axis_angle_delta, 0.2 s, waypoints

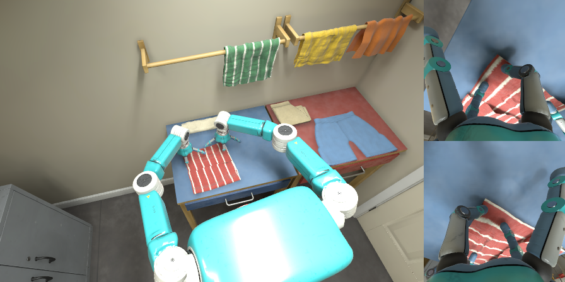R 574 -81 823, 1 2 -100, -98 19 0, 35, tips 0 -24 123, 96 0 108, 0 25 124, -96 0 109. L 577 123 820, -1 0 -100, 98 -19 0, 36, tips 0 25 123, 96 0 108, 0 -25 124, -96 0 109. Base. Camera -52 158 1868, 54 -16 -83, -34 -94 -5

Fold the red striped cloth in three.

right position: 0.0 0.0 -0.5; gripper: 3.5; index: 0.0 0.0 0.0; middle: 0.0 0.0 0.0; ring: 0.0 0.0 -0.1
left position: 0.0 0.0 -0.5; gripper: 3.6; thumb: 0.0 0.0 -0.1; index: 0.0 0.0 0.0; middle: 0.0 0.0 0.0; ring: 0.0 0.0 0.0
